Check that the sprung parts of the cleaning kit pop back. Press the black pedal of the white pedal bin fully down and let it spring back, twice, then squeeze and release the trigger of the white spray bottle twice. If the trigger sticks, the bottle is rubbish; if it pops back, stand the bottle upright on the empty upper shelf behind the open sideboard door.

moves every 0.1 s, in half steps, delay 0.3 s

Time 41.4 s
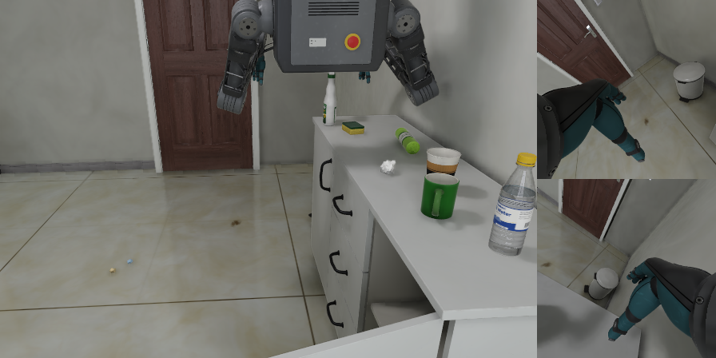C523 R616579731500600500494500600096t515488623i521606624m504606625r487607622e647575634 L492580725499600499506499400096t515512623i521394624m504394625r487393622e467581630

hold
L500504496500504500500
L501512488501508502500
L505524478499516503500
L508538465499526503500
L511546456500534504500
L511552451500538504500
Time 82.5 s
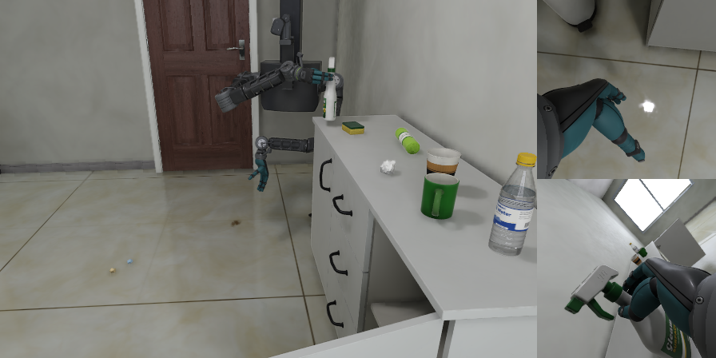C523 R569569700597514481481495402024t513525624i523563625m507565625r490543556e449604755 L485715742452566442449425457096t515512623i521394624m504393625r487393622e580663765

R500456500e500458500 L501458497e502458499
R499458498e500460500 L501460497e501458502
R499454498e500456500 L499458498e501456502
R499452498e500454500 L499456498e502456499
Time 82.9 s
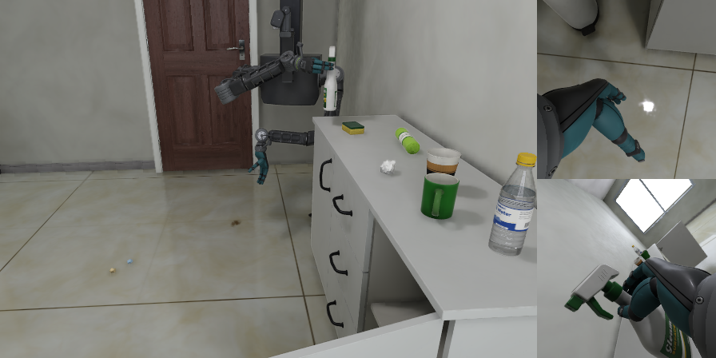C523 R569559701597514481481494402024t514525624i523563625m506564625r490543555e449594755 L485705742452566442449425457096t515512623i521394624m504393625r487393622e580654765

R500454500e500454500 L499456498e502458499
R502456499e500458500 L502460499e503460501
R502456499t506526491m499487494e500458500 L502458499e503458501
R500452500e500456500 L500456500e502456499
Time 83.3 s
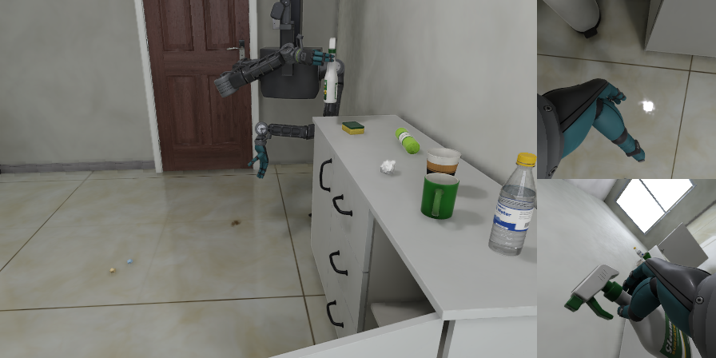C523 R569549701597514481481494402024t514525624i523563625m506564625r490543555e449585755 L484695742452566442449425457096t515512623i521394624m504393625r487393622e580645765

R499456498e498456501 L499458498e500456500
R499454498e500456500 L499456498e502456499
R499454498t506528491i499488496m500486494e500456500 L501456497e503458501
R500454500i499487496e500456500 L501458497e503458501
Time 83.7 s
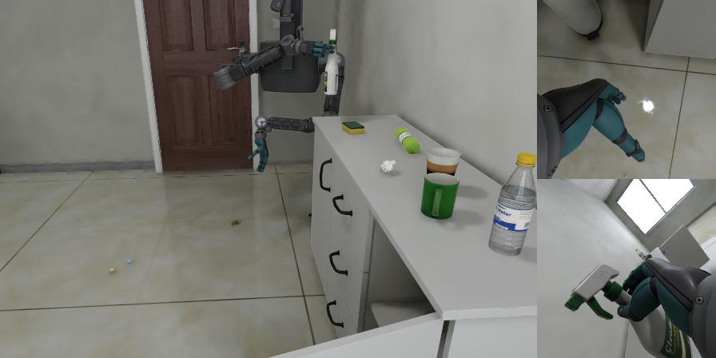C523 R569540701597514481481494402024t514525624i523563625m505564625r490543555e449576755 L485686742452566442449425457096t515512623i521394624m504393625r487393622e580636765

R500458500e500456500 L502462499e503458501
R500456500e500456500 L500458500e502456499
R499454498e500456500 L499456498e502456499
R499454498e500456500 L499458498e501458502
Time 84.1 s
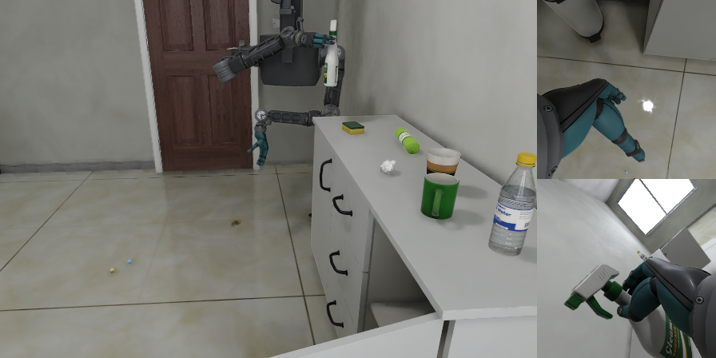C523 R569532701597514481481494402024t514525624i524563625m506564625r490543555e449568755 L485679742452566442449425457096t515512623i521394624m504393625r487393622e580628765

R500460500e498460501 L499466498e501460502
R500472500t506527491i498488496m500487494e498468501 L500474500e502464504
R502484499 L502484499e503478501
L502494499500502500500
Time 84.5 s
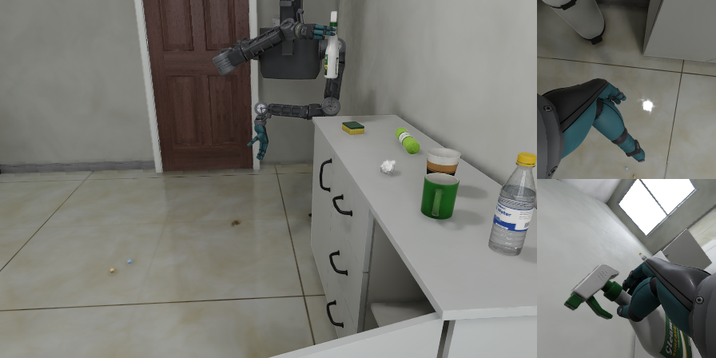C523 R569522701597514481481494402024t514525624i524563625m506564625r490543555e449559755 L484669742452566442449425457096t515512623i521394624m504393625r487393622e580619765

hold
hold
hold
hold
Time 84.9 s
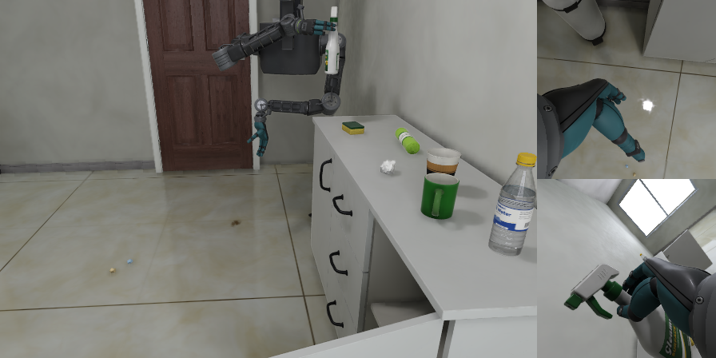C523 R569521700597514481481494402024t515525624i523563625m507564625r490543555e449557755 L485668742451566443449425458096t515512623i521394624m504393625r487393622e580616765

R485496496 L498486496496502500500
R466498493 L498468495489504501500
R438502489 L495442489480510500500
R417504487e427502527 L493420484475514498500
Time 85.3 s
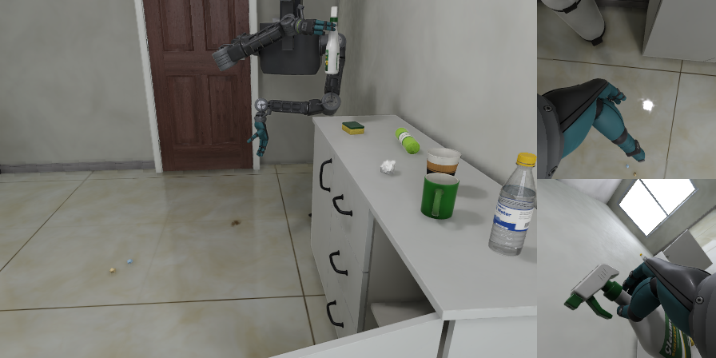C523 R568521700597514481481494402024t515525624i523563625m507564625r490543555e448557755 L485667742451565442449425459096t515512623i521394624m504393625r487393622e580616765

R400506484e414502537 L492404482471516498500
R393508483500498500500e413502544 L491398480467516500500
R392508481e415502550 L491396480467518500500
R392508481e418494553 L494396481466518498500
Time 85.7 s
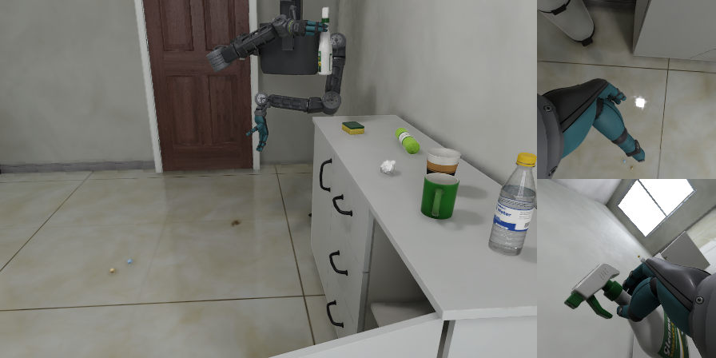C523 R552522698597514480481494402024t515525624i523563625m507564625r490543555e435558760 L483651739446556437445420476096t515512623i521394624m504393625r487393622e580612759

R392506481e421490558 L494394481466518498500
R391508482e428486559 L491396480467518500500
R392506481e432478562 L491396480467518500500
R392508481 L493398479467516500500
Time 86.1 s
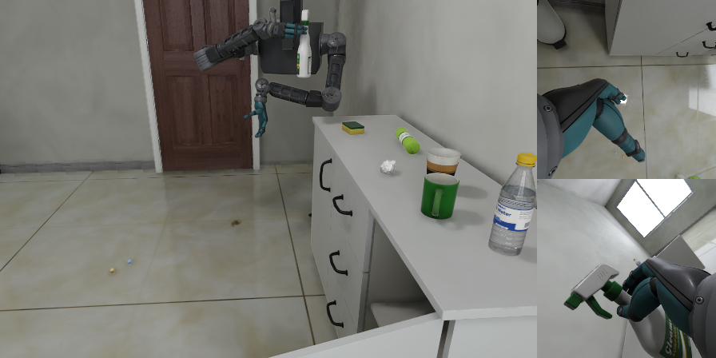C523 R530525694597514481482494402024t515525624i523563625m507564625r490543555e418558771 L481629735437541433443418503096t515512623i521394624m504393625r487393622e579605751

R392504481 L493394479465516501500
R392508481 L490396478466518498500e496434453
R398506483 L491402480469518499500e498424452
R407506483 L492410482471516500500e501418453
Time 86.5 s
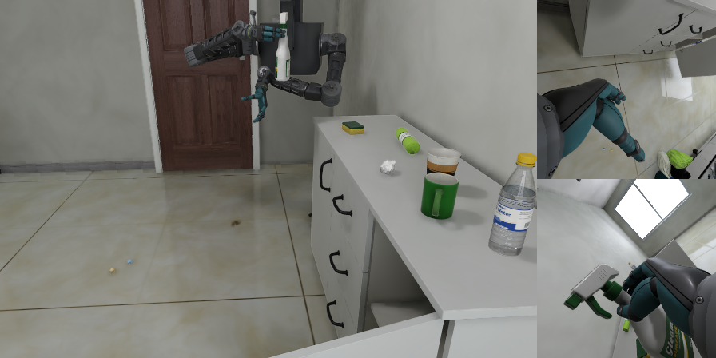C523 R510527692597514481482494402024t515525624i523563625m507564625r490543555e405554784 L479610732430527434445421526096t515512623i521394624m504393625r487393622e578595743

R431502488 L495432485478512499500e502424462
R455502492 L498456490484508499500e503448477
R479498497 L498478495e500476491
hold
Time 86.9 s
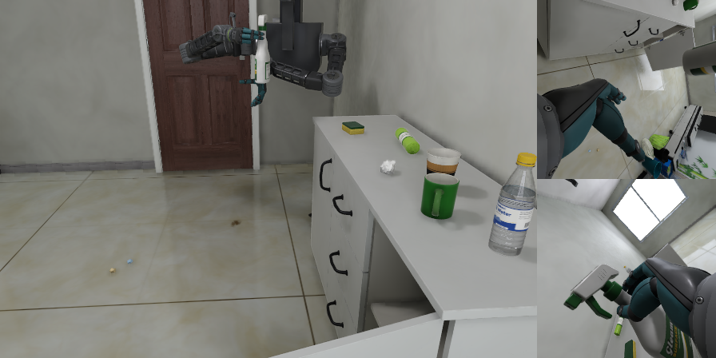C523 R490529688597514481482494402024t515525624i523563625m507564625r490543555e400555793 L477589728422513438449430549096t515512623i521394624m504393625r487393622e578579733

hold
L500500500
hold
hold
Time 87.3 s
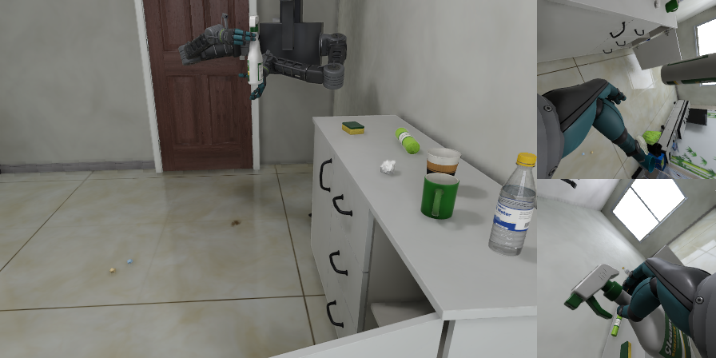C523 R486529688597514481482494402024t515525624i523563625m507564625r490543555e399556793 L477585727421511440450432554096t515512623i521394624m504393625r487393622e578576732

R499496498
hold
hold
R499496498
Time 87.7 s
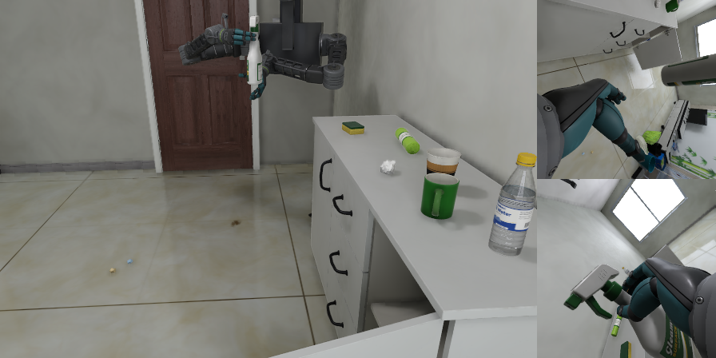C523 R486529688597514481482494402024t515525624i523563625m507564625r490543555e399556793 L477585727421511440450432554096t515512623i521394624m504393625r487393622e578576732

hold
hold
B501500500
B504501502
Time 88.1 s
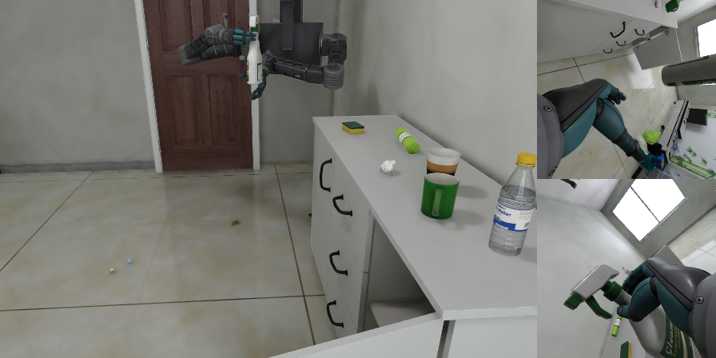C523 R486529688597514481482494402024t515525624i523563625m507564625r490543555e399556793 L477585727421511440450432554096t515512623i521394624m504393625r487393622e578576732

B509503504
B514504506
B519505508
B524507510
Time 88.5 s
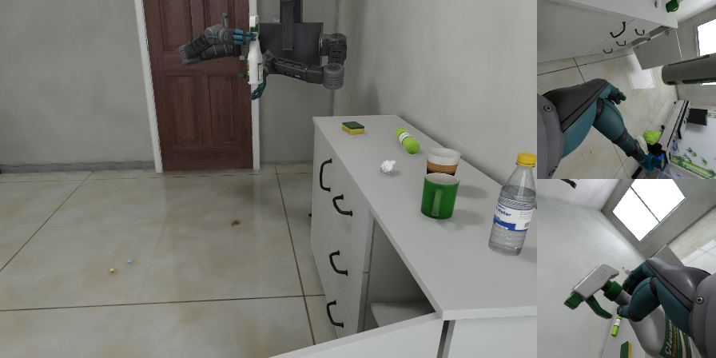C523 R486529686597514482483494402024t515525624i523563625m507564625r490543555e400556791 L477585726421511439449432553096t515512623i521394624m504393625r487393622e579576731

B529508512
B534508513
B538509515
B542510517
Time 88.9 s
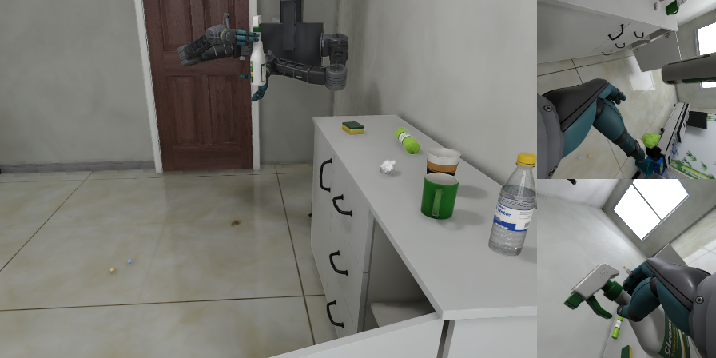C523 R490529677598514484485494401024t515525624i523563625m507564625r490543555e401556778 L480585716423511438448432552096t515512623i521394624m504393625r487393622e582576722

B547511519
B551511521
B555511522
B559510523
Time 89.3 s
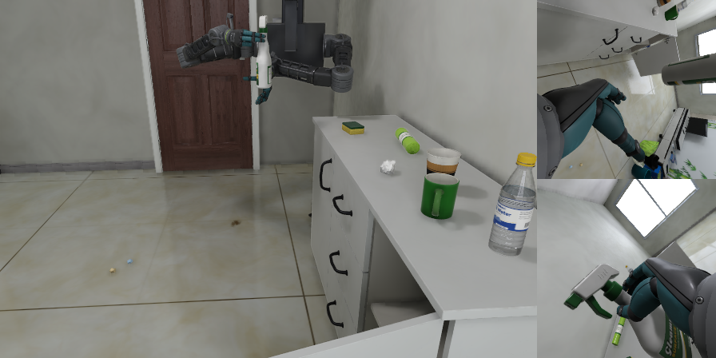C523 R498529658598514489489494401024t515525624i523563625m507564625r490543555e405556754 L486585697426511434446432550096t515512623i521394624m504393625r487393622e588576707

B562510524
B565510526
B569509527
B572507528
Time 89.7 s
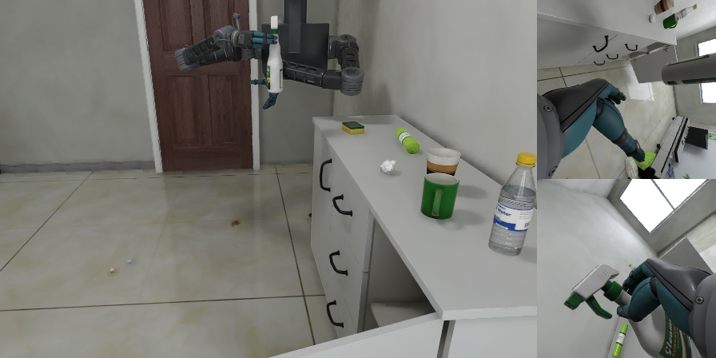C523 R509529632599514495496494400024t515525624i523563625m507564625r490543555e410556721 L494585670430511429443432546096t515512623i521394624m504393625r487393622e595576686

B573506528
B575505529
L502500499 B577504529
Rt507527491m499488495 B578502530
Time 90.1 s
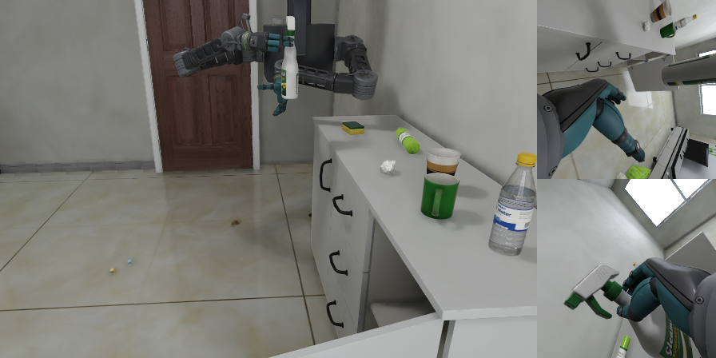C523 R522529602599514503504494400024t515525624i523563625m507564625r490543555e416556681 L505585638436511424439432542096t515512623i521394624m504393625r487393622e604576662

B578500530
B578499530
B578497530
B577495530
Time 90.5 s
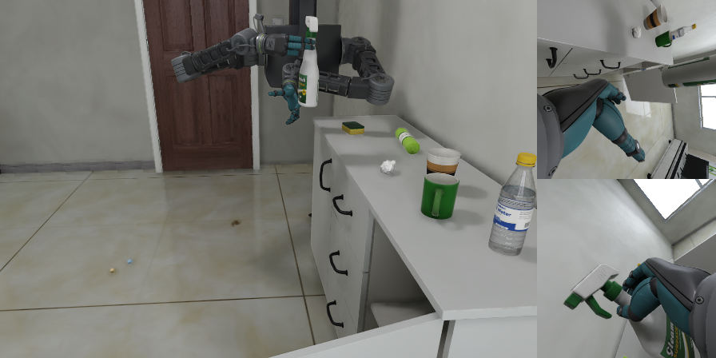C523 R537529569598514511512494401024t515525624i523563625m507564625r490543555e424556639 L517585604442511419436432536096t515512623i521394624m504393625r487393622e613576636

B576494529
B574492528
B572491528
B570490528
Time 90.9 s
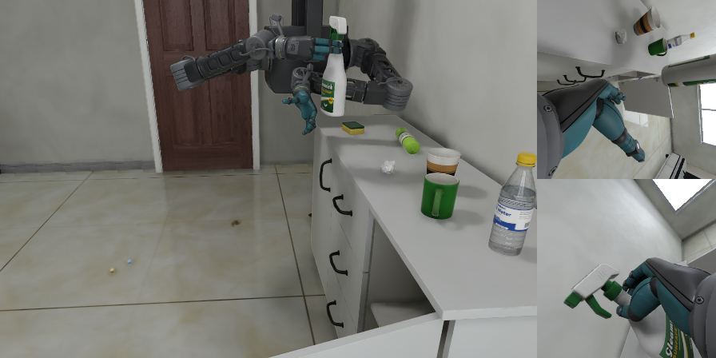C523 R554529533597514521522494403024t515525624i523563625m506564625r490543555e434556597 L530585566451511414433432530096t515512623i521394624m504393625r487393622e622576610

B568489527
B564488525
B561487524
B557487523
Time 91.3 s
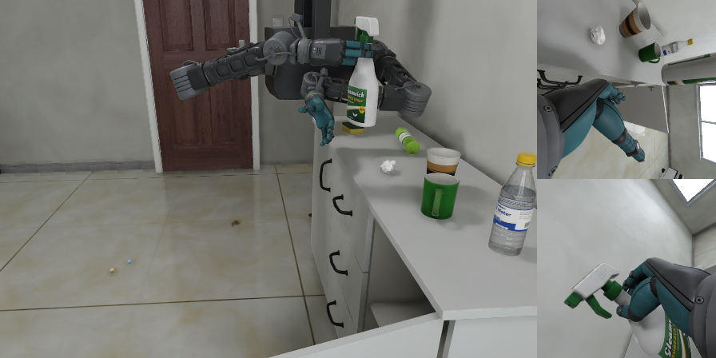C523 R568529505595514529530494405024t515525624i523563625m506564625r490543555e443556559 L542585536458511410431432524096t515512623i521394624m504393625r487393622e629576587

B553487521
B549487520
B545487518
B540488517
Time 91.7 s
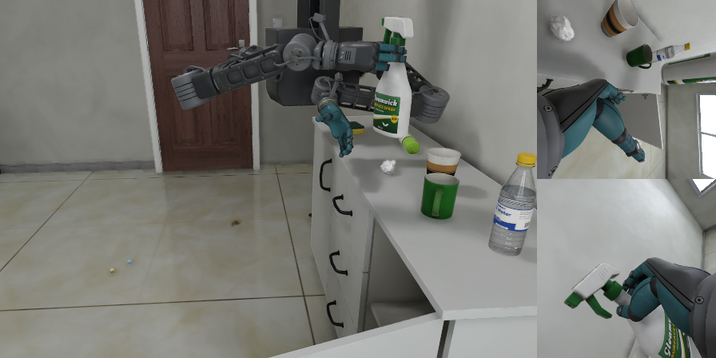C523 R578529485593514534535494407024t516525624i523563625m506564625r490543555e451556528 L550585514463511408429432520096t515512623i521394624m504393625r487393622e635576568

B535489515
B531490513
B526491511
B522493509
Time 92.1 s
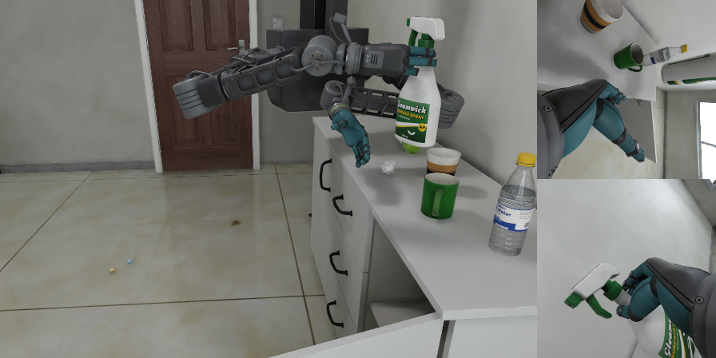C523 R587529467591514539540494409024t515525624i523563625m506564625r490543555e457556505 L557585495468511406428432517096t515512623i521394624m504393625r487393622e639576555

B517495507
R501498502502500499500 B512496505
B507497503
Rt505527491
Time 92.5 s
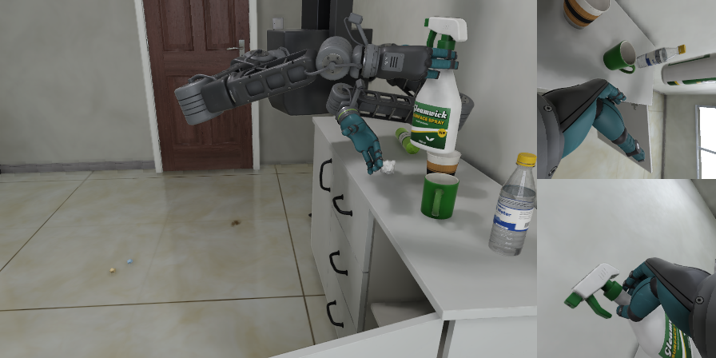C523 R592529458590514542543494410024t515525624i523563625m506564625r490543555e461556493 L562585485471511405428432514096t515512623i521394624m504393625r487393622e641576548

hold
hold
hold
hold
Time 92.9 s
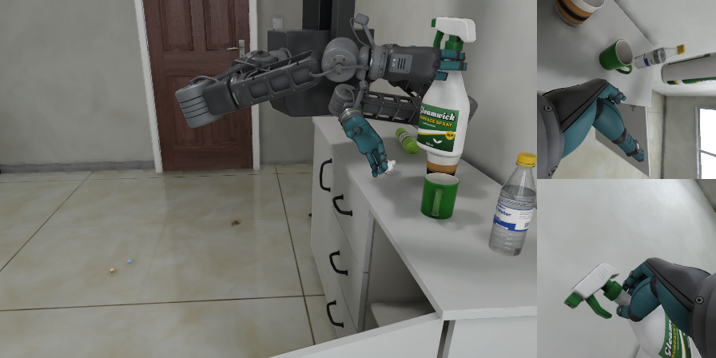C523 R593529456590513542543495410024t515525624i523563625m506564625r490543555e461556490 L563585482472511405428432514096t515512623i521394624m504393625r487393622e642576546

R489508494
R478522490
R459546483500502500500
R444560479500504500500
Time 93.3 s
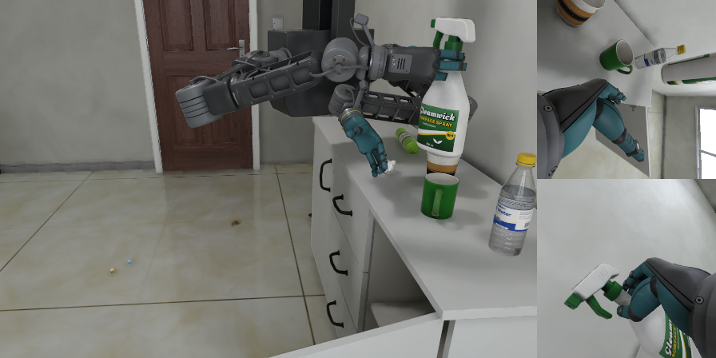C523 R593529456590513542543495410024t515525624i523563625m506564625r490543555e461556491 L563585482472511405428432514096t515512623i521394624m504393625r487393622e642576546

R433574473
R430576472500504500500
R428580471
R428578471500502500500
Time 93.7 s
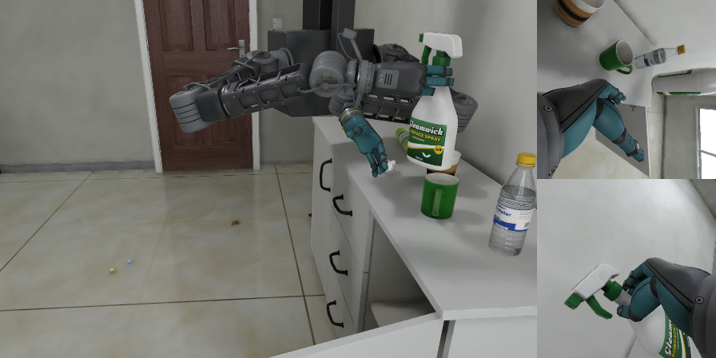C523 R584540452590514541542495409024t515525624i523563625m506564625r490543555e452563496 L563585482471511405428432514096t515512623i521394624m504393625r487393622e642576546

R428580471500504500500
R429578471
R429580471500504500500e476536539
R430580472e480534538
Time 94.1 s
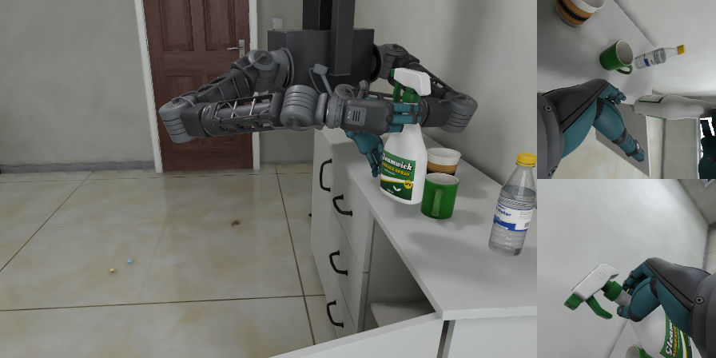C523 R567559446591514538539495408024t515525624i523563625m506564625r490543555e444572505 L563585482471511405428432514096t515512623i521394624m504393625r487393622e642576546

R443582480500502500500e486532533
R458588490e499548531
R479596503500502500500e511562534
R494604511e518564534
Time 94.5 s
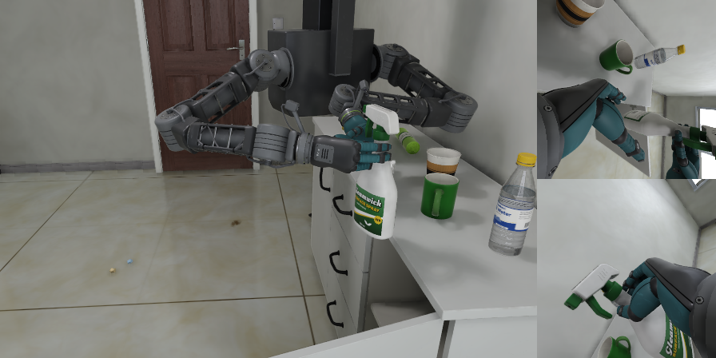C523 R554575441592514536537495407024t515525624i523563625m506564625r490543555e440579513 L563585482471511405428432514096t515512623i521394624m504393625r487393622e642576546

R504606518e520558530
R506606519e524556529
R506606519e529554529
R506606519e533552529
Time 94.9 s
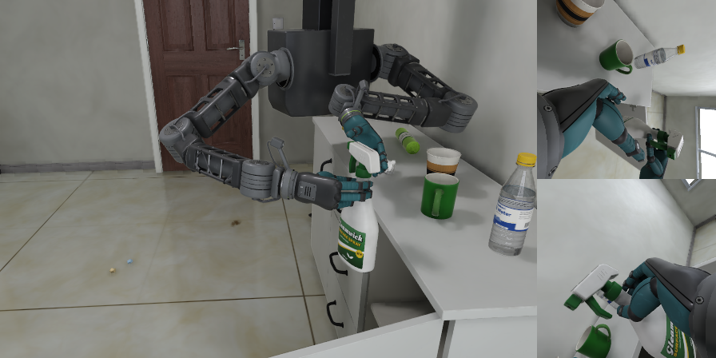C523 R550596442592514535536495407024t515525624i523563625m506564625r490543555e443592520 L563585483472511405428432514096t515512623i521394624m504393625r487393622e642576546

R507606521e535550528
R507606521e538548526
R507608521e541546523
R506608519e546542519
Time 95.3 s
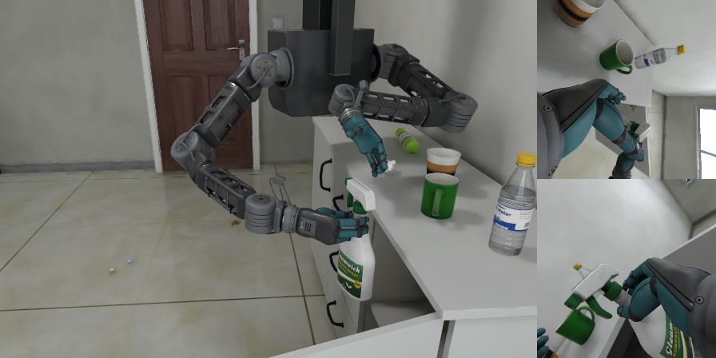C523 R551619447592514535536495407024t515525624i523563625m506564625r490543555e450603526 L563585482472511405428432514096t515512623i521394624m504393625r487393622e642576546

R506608519500500500500e550538517
R508604518e554534513
R515596519e554532508
R528582518e555526501
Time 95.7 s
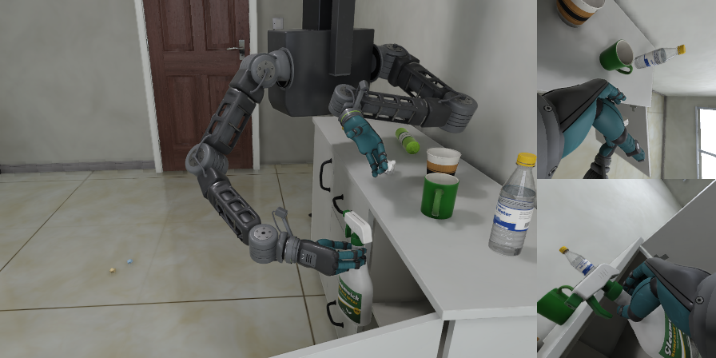C523 R553645452593514535536495407024t515525624i523563625m506564625r490543555e460612531 L563585482472511405428432514096t515512623i521394624m504393625r487393622e642576546

R548556518e552520498
R567528516e548514498
R580510516500500500500e546514499
R589502517e546512499
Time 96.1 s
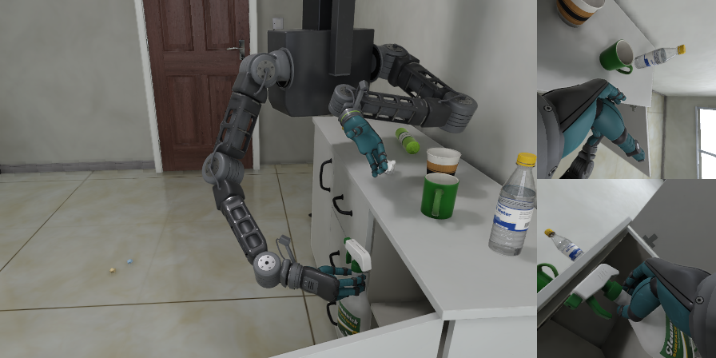C523 R557661456592513536537495407024t515525624i523563625m506564625r490543555e471618532 L563585483472511405428432514096t515512623i521394624m504393625r487393622e642576546

R591500516e546512499
R591498516e549510497
R589496517e550508499
R589496517e556504497
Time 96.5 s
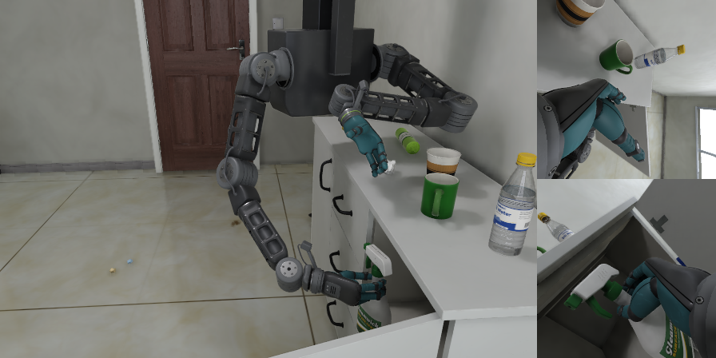C523 R574664459592513536537495407024t515525624i523563625m506564625r490543555e481621532 L563585482472511405428432514096t515512623i521394624m504393625r487393622e642576546

R584500515e557502496
R574504512e556500497
R552510509e547498496
R528516505e535498495
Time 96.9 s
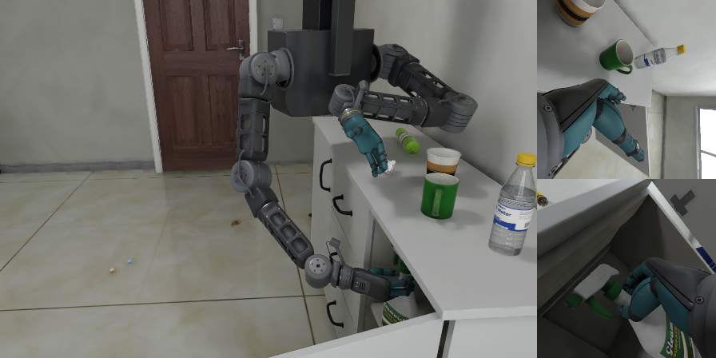C523 R592665463592513536537495407024t515525624i523563625m506564625r490543555e493621532 L563585482472511405428432514096t515512623i521394624m504393625r487393622e642576546

R511520499e526498495
R502518499e519498494
R501514497e515496493
R501510497e513496494
